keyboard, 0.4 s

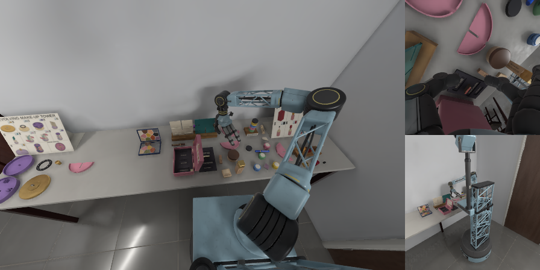R 146 764 619, 8 97 -25, 62 -24 -75, 48, tips 0 -37 158, 30 124 157, 0 35 160, -30 124 157. Base. Camera 1706, 0 78 63, 100 0 0

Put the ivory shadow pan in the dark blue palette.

> d88 f26 s2 i2 e31 l1
